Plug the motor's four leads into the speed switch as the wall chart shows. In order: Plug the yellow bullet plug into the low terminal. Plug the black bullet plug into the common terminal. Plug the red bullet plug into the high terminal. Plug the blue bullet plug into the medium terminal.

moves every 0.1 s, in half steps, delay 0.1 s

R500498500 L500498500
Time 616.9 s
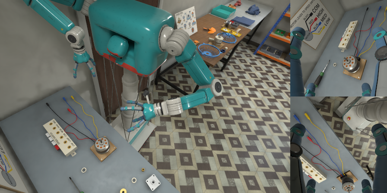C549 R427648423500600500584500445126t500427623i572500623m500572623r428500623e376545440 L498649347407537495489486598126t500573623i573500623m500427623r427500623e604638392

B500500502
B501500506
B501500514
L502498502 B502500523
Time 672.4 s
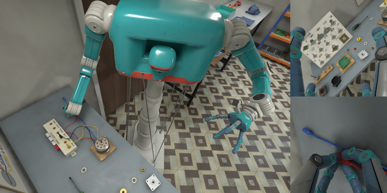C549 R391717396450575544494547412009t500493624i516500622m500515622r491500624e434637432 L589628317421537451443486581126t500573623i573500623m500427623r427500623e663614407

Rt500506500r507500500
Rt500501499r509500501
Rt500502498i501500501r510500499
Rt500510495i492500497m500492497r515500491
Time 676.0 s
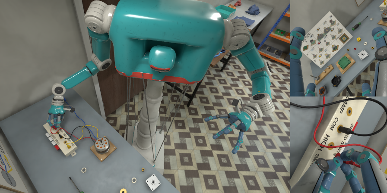C549 R390701356490572431426449457000t500501622i513500622m500514622r493500626e449640437 L589628317421537451443486581126t500573623i573500623m500427623r427500623e663614407

R499502494489506496500
hold
R500498500500500500500
hold
R502500500
R504506503500500498500
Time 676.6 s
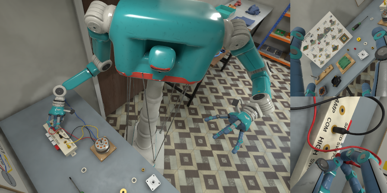C549 R390702355490568428424448462000t500501622i513500622m500514622r493500626e449640436 L589628317421537451443486581126t500573623i573500623m500427623r427500623e663614407

R508510503
R508512503499500496500
R506514501
R502512500498500498500
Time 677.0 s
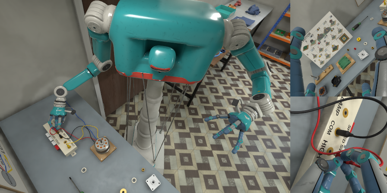C549 R391704355491568427423449462000t500501622i513500622m500514622r493500626e450640435 L589628317421537451443486581126t500573623i573500623m500427623r427500623e663614407

R500508500501500496500
R498506500
R496504497r538500468
R498506500
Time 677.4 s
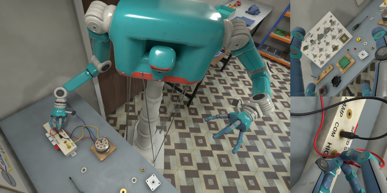C549 R391706355492568428422451462000t500501622i513500622m500514622r493500626e449641434 L589628317421537451443486581126t500573623i573500623m500427623r427500623e663614407

R500508500t500522481i469500475m500468474r541500463
R500510500500500500500t500525478i466500470m500465469r544500457
R500512500t500527475i463500466m500462465r546500451
hold
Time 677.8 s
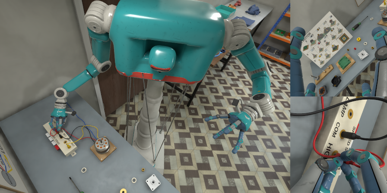C549 R391708355492568427422451462000t500501622i513500622m500514622r494500626e448641433 L589628317421537451443486581126t500573623i573500623m500427623r427500623e663614407

hold
R500514500
R502518500
R502522502m500462464
